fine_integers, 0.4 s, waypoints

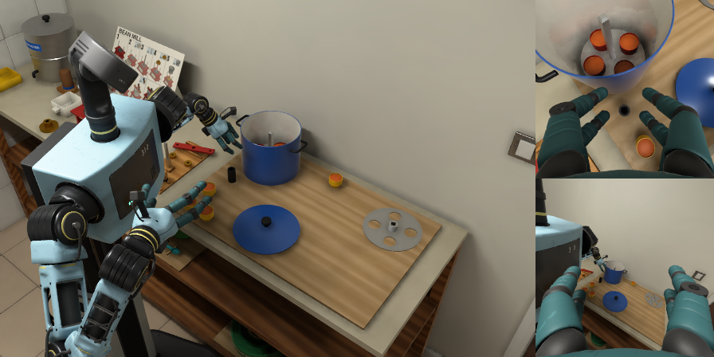R 295 -119 592, -7 99 -10, 96 10 27, 112, tips 19 -66 131, 19 66 131, -19 66 131, -19 -66 131. L 118 557 186, 44 31 -85, 57 -82 -1, 44, tips 19 30 131, 19 -30 131, -19 -29 131, -19 29 131. Base. Camera 759 -818 1363, -26 70 -66, 94 35 0
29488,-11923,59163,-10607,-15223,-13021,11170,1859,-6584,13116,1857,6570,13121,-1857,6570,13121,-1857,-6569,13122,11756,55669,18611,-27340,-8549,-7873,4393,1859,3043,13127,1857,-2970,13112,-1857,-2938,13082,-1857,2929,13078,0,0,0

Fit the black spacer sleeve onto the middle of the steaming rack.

29491,-11897,59151,-10603,-15227,-13024,11170,1859,-6583,13116,1857,6567,13123,-1857,6567,13123,-1857,-6567,13123,11811,55825,7382,-27346,-8548,-7882,4583,1859,3116,13195,1857,-3157,13108,-1857,-3096,13078,-1857,3117,13075,19,-8,0
